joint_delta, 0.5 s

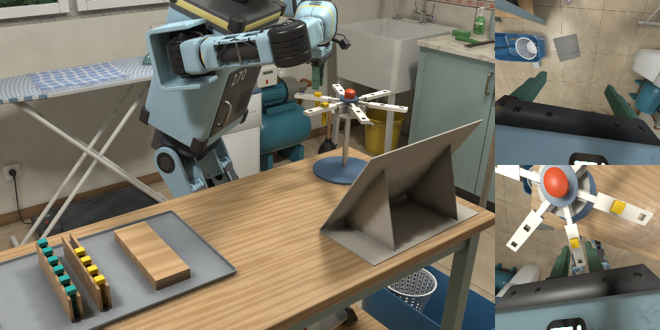R joints 122 13 -85 112 -77 92 99, 342 14 282, 0 1 -100, 3 -100 -1, 29. L joints 112 129 -81 132 -84 99 -126, 162 539 239, 0 0 -100, -77 64 0, 110. Torso joints 460. Base. Camera 856 -1549 770, -39 82 -42, 90 43 0

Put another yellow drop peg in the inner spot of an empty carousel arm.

R509718568643565562377500 B500500500
